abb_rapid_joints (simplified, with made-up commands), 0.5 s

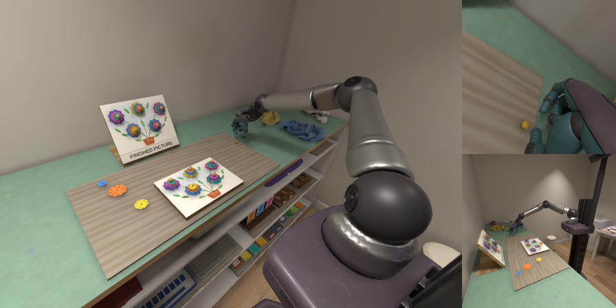R joints 45 75 56 64 -64 31 7, 735 -167 46, 0 0 -100, 100 8 0, 13, tips 18 27 106, 17 67 108, 6 44 74, -10 40 66, -22 40 59. Torso joints 743. Base. Camera -3 366 542, 69 -47 -56, -51 -86 9
MoveAbsJ [44.7,75.2,55.7,63.9,-64.4,30.8,7.5], v10, fine, tool0;
g_MoveTo 13.4;
Set_thumb [17.6,26.9,106.2];
Set_index [17.2,67.0,107.9];
Set_middle [6.4,43.6,73.7];
Set_ring [-10.3,40.1,65.8];
Set_little [-21.7,39.5,59.4];
Set_torso [742.6];
Set_base [0.0,0.0,0.0];

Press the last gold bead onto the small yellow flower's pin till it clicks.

MoveAbsJ [44.3,76.0,54.6,64.0,-64.9,29.6,8.1], v20, fine, tool0;
g_MoveTo 13.5;
Set_thumb [17.5,26.9,106.2];
Set_index [17.1,66.8,107.8];
Set_middle [6.4,43.5,73.2];
Set_ring [-10.3,40.0,65.4];
Set_little [-21.0,39.7,58.9];
Set_base [-0.1,-0.2,0.0];
